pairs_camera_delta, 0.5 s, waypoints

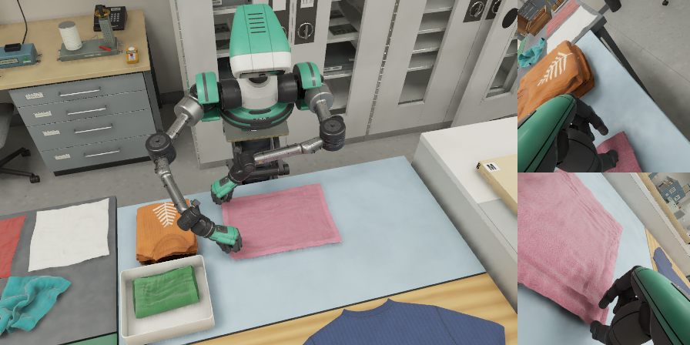R -93 268 1481, 15 78 61, 98 -21 3, 8, tips 15 30 124, 15 64 125, 6 43 74, -10 41 66, -21 39 60. L -139 108 1645, 4 70 71, 98 -17 12, 12, tips 15 -28 125, 15 -67 125, 6 -43 75, -10 -40 66, -22 -39 60. Base. Camera 2077, -1 -70 -71

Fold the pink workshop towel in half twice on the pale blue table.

R: position x=-1 y=+8 z=+7 rotation rx=+0.0 ry=+0.1 rz=+0.2 grip=+3 thumb thumb_x=+0 thumb_y=-2 thumb_z=+0 index index_x=-1 index_y=+2 index_z=+1 middle middle_x=-1 middle_y=+0 middle_z=+0 ring ring_x=+0 ring_y=+0 ring_z=+0 little little_x=+0 little_y=+0 little_z=-1 | L: position x=+1 y=+8 z=+7 rotation rx=-0.1 ry=-0.1 rz=+0.0 thumb thumb_x=+0 thumb_y=+1 thumb_z=+0 index index_x=+0 index_y=-1 index_z=+0 middle middle_x=+0 middle_y=+0 middle_z=-1 ring ring_x=+0 ring_y=+0 ring_z=-1 little little_x=+0 little_y=+0 little_z=-2 | base forward=+0 left=+0 turn_left=+0.0
